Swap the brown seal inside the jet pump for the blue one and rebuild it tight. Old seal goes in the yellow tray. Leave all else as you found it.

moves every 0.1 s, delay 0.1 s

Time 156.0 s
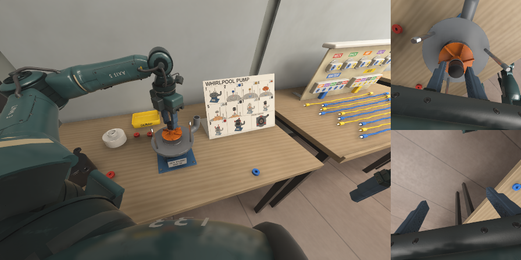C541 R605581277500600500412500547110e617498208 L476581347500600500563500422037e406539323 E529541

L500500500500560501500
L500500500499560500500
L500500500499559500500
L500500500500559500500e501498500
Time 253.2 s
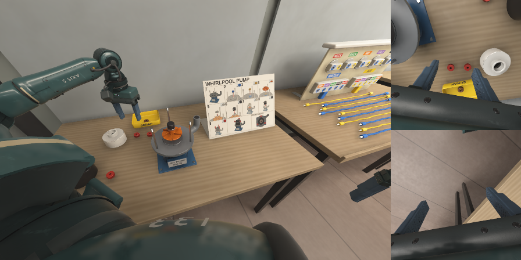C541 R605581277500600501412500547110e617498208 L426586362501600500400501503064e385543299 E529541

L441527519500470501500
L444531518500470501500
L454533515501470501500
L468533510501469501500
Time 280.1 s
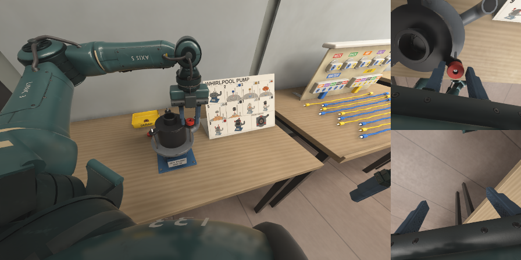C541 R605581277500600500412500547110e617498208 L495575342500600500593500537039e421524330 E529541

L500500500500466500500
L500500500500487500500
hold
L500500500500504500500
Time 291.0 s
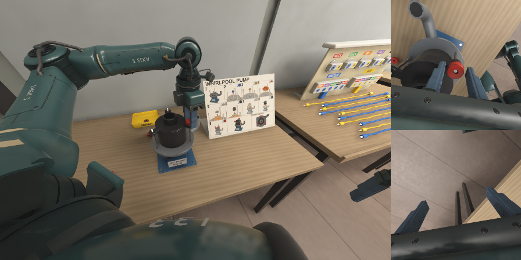C541 R605581277500600500412500547110e617498208 L495575342500600500566500425039e422527331 E529541

L500500500500441500500e499493498
L500500500501440500500
L500500500501441500500
L500500500500441500500
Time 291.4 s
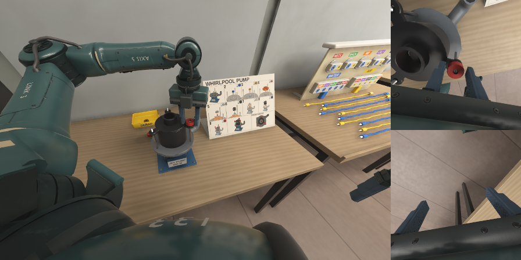C541 R605581277500600501412500547110e617498208 L495576342500600500600500504039e421525330 E529541

L500500500500441500500e499493498
L500500500500445500477
L500500500500466500500
L500500500500488500500
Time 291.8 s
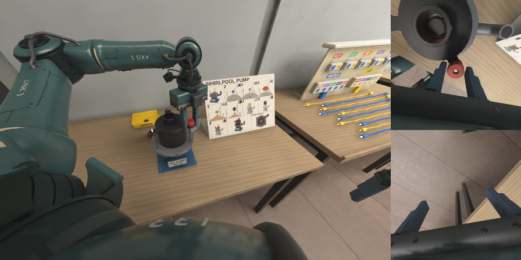C541 R605581277500600501412500547110e617498208 L495576342500600500571500570029e422523330 E529541

hold
L500500501500504500500
L500500500500525500500
L500500500500547500500
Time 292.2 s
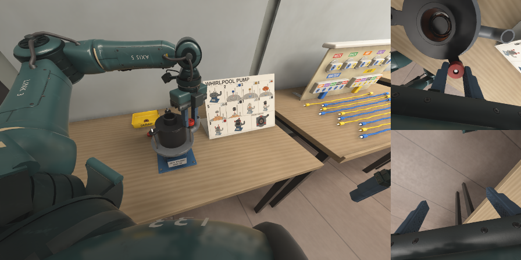C541 R605581277500600501412500547110e617498208 L495576342500600500575500566028e422523330 E529541

L500500500500557500500
L500500500500558500500e500504501
L501500501500559500500
L501500500500560500500
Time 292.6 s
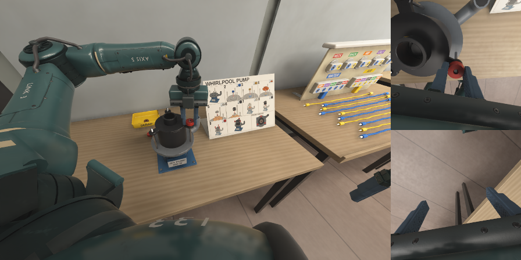C541 R605581277500600501412500547110e617498208 L495576342500600500597500476028e421526330 E529541

L501500500500560500500e501503501
L501500500499560501500
L501500500500559501500
L501500500500559500500
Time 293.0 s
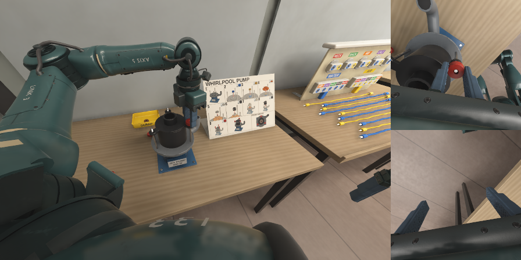C541 R605581277500600500412500547110e617498208 L495576342500600500542500409028e422528331 E529541

L501500500500559500500e501503501
L501500500500559500500
L501500500499559500500
L501500500499560500500e502502501
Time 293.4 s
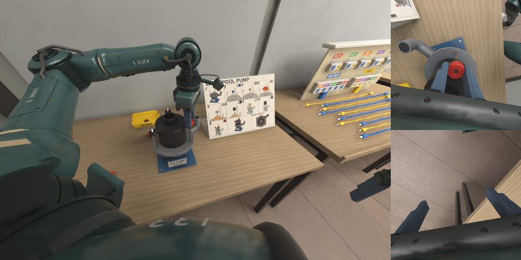C541 R605581277500600501412500547110e617498208 L495576342500600500466500406028e422529331 E529541

L501500500500560500500
L501500500500558501500
L501500500499558501500
L501500500500560501500e502501501
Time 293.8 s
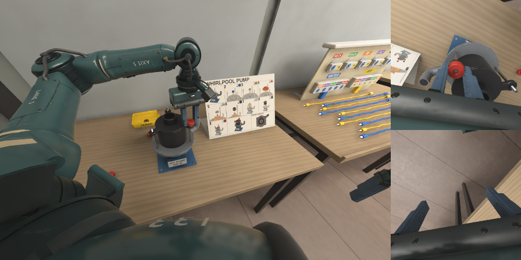C541 R605581277500600500412500547110e617498208 L495576342500600500403500477028e422532332 E529541

L501500500500561501500
L501500499500561500500
L501500500499561500500
L501500500499557500500e502502501
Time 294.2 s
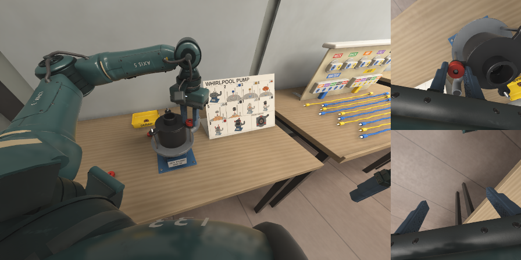C541 R605581277500600500412500547110e617498208 L495576342500600500421500561030e422533332 E529541

L500500499500536500500
L500500499500514500500
hold
hold
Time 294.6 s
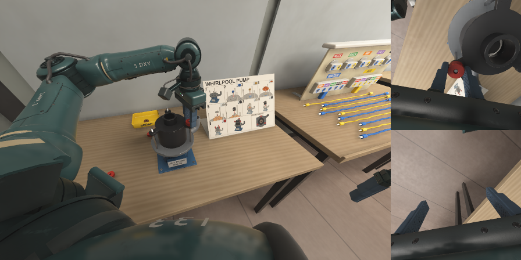C541 R605581277500600500412500547110e617498208 L495576342500600500444500583029e422533332 E529541

L500500500500502500515
hold
hold
L500500500
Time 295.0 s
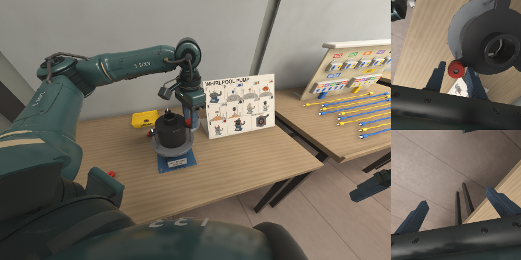C541 R605581277500600500412500547110e617498208 L495576342500600500445500583044e422533332 E529541

L500498500500500500500
L500486500500497500500
L498474499500492500500
L488468497500479500500
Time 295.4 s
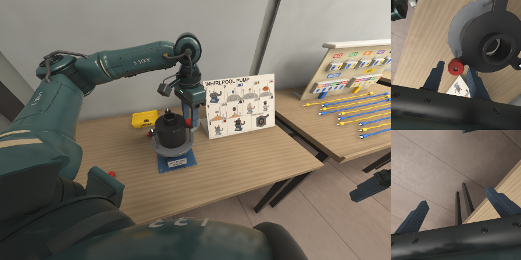C541 R605581277500600500412500547110e617498208 L495570342500600500440500580044e422531332 E529541

L475469494500467500503
L458479490500462500500
L445492487500461500500
L440504485500462500500
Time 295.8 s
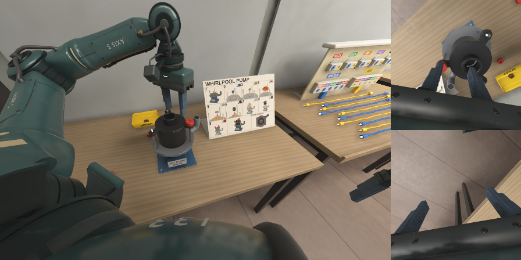C541 R605581277500600501412500547110e617498208 L481561339500600500411500545047e414530327 E529541

L439512485500462500500
L440520485499461501500
L441526485499461501500
L443531486500462500500
